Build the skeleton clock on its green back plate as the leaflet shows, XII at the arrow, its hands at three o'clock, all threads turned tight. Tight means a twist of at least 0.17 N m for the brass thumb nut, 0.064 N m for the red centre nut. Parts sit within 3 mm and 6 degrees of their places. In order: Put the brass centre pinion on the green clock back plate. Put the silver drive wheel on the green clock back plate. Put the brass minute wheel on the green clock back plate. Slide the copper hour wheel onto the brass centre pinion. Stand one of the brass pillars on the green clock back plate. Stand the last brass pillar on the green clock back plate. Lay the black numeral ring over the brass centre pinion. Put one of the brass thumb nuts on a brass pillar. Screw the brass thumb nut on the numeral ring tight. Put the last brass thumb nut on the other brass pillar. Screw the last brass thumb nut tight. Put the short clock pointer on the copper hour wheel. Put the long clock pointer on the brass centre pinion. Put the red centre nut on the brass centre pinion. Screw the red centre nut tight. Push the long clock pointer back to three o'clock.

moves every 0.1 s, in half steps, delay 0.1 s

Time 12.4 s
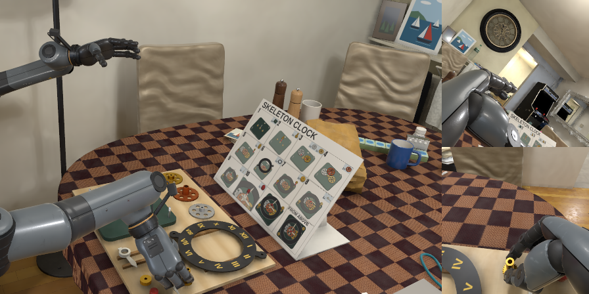C526 R500675442544584533536518408000t516534624i524558626m506544575r487540567e428609376 L436595576577504436438529427096t517513622i529394623m506393625r482393621e307644584

Rt501507497i499492496m500500497r500500497
R500502500
Rt501509498i499492498m500500497r500500497
Rm500500497r500500497
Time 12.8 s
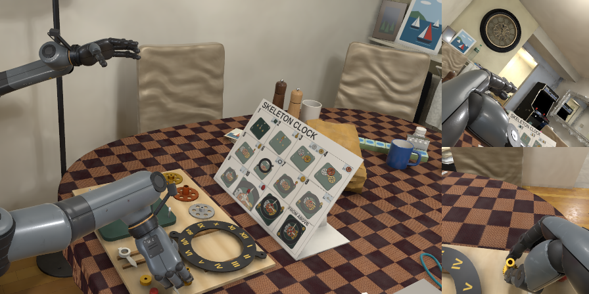C526 R500675442544584533536518408000t516534623i524556625m506544573r487540564e428609375 L436595576577504436438529427096t517513622i529394623m506393625r482393621e307644584

R500498500m500500497r500500497
R500494500
R500488500t502508498i499492497m500500497r500500497
R498480504
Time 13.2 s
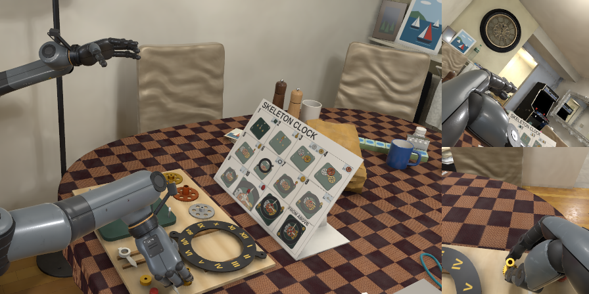C526 R500674442544584533536518408000t516535624i524556626m506544569r487540561e428609375 L436595576577504436438529427096t517513622i529394623m506393625r482393621e307644584

R493470509
R485466518500498500500m500501498r500501499
R473464537500494500500
R460466558500490500500
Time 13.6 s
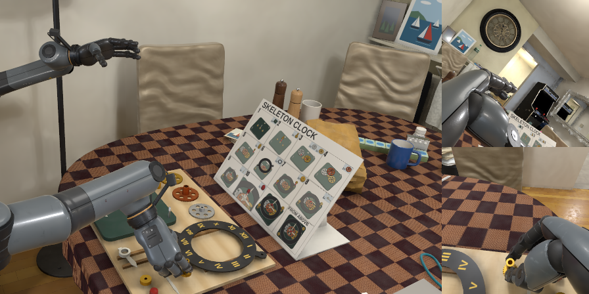C526 R498669444543584533537518409000t516535624i524556625m506544567r487541559e428606376 L436595576577504436438529427096t517513622i529394623m506393625r482393621e307644584

R449472574500488500500
R440476584500488500500
R438478588500486500500
R436480589501486502500
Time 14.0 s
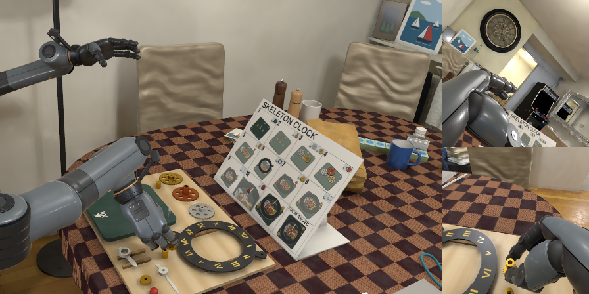C526 R487663459541584537544517412000t516535624i524556625m506545566r487541558e434607380 L436595576577504436438529427096t517513622i529394623m506393625r482393621e307644584

R438480588501486502500e548544558
R437478590500486500500e556520572
R439478589500486500500e557506580
R438478588502486499500e552500585
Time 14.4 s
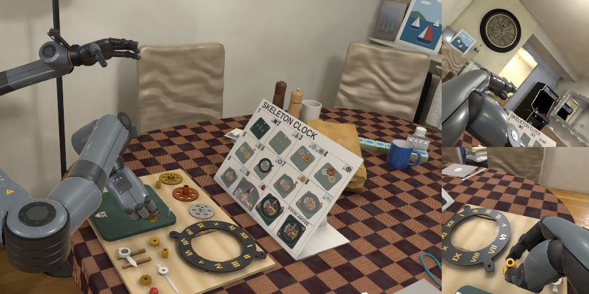C526 R473658478536584540553517417000t516535624i524556625m506545566r487541558e445616393 L436595576577504436438529427096t517513622i529394623m506393625r482393621e307644584

R440480584502486499500e547494591
R447484575500488500500e540492588
R457494560500490500500e528492572
R472500540501492502500e514488547
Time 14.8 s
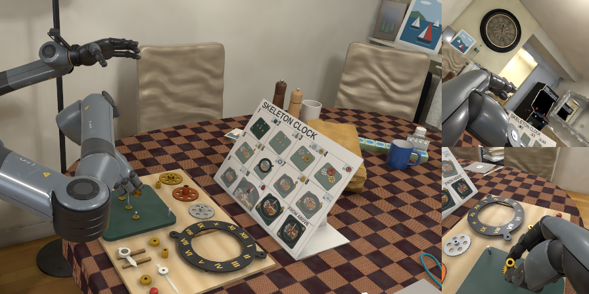C526 R461654496533584544561517422000t516535624i524556625m506545566r487541558e455615413 L436595576577504436438529427096t517513622i529394623m506393625r482393621e307644584

R486504520e508486521
R494504506t503508498r500501499e503488510
R498502501e500494504
hold
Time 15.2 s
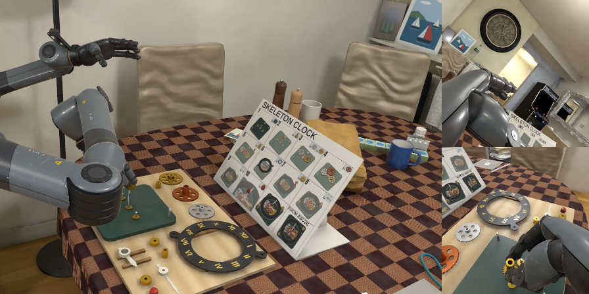C526 R456655502531584545563518424000t516535624i524556625m506545566r487542558e458613420 L436595576577504436438529427096t517513622i529394623m506393625r482393621e307644584

hold
hold
R499500498
R499504498501500502500e499494498
R497506499502500503500e501484495
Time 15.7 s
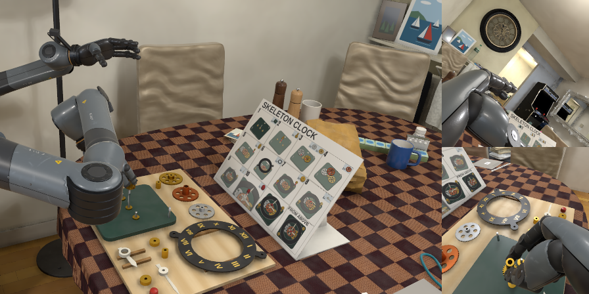C526 R456655502531584545563518425000t516535624i524556625m506545566r487542557e458613420 L436595576577504436438529427096t517513622i529394623m506393625r482393621e307644584

R498506497502500503500e500482496
R498508497e499490498
R499508498e500492500
R500506500e501488502
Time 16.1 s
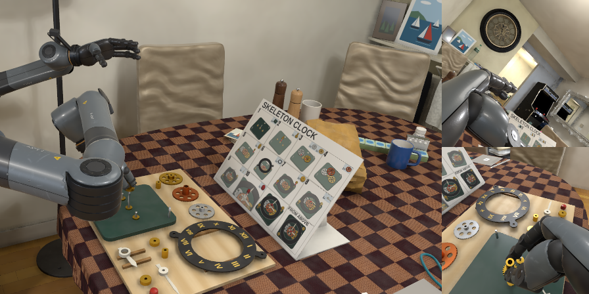C526 R456657501529584546563520425000t516535624i524556625m506545566r487542557e458610419 L436595576577504436438529427096t517513622i529394623m506393625r482393621e307644584

R500504500e501488502
hold
hold
hold
